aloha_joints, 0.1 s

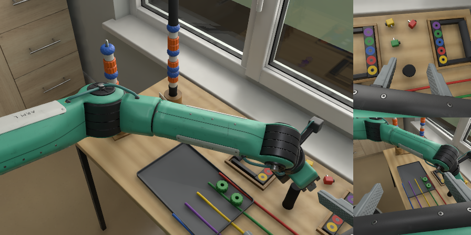R joints 31 58 5 137 -78 73 -12, 434 -221 393, 43 79 -44, 90 -40 16, 110. L joints 78 -2 -84 66 -129 67 51, 727 -169 131, 51 -22 -83, -38 -92 1, 55. Torso joints 458. Base. Camera 160 -249 817, 54 45 -71, 65 -76 1
[1.355, -0.042, -1.463, 1.156, -2.254, 1.176, 0.882, 0.50, 0.536, 1.012, 0.088, 2.397, -1.365, 1.266, -0.213, 1.00, 0.458, 0.000, 0.000, 0.000]

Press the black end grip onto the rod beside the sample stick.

[1.355, -0.042, -1.463, 1.155, -2.254, 1.176, 0.882, 0.50, 0.536, 1.012, 0.088, 2.397, -1.365, 1.266, -0.213, 1.00, 0.458, 0.000, 0.000, 0.000]
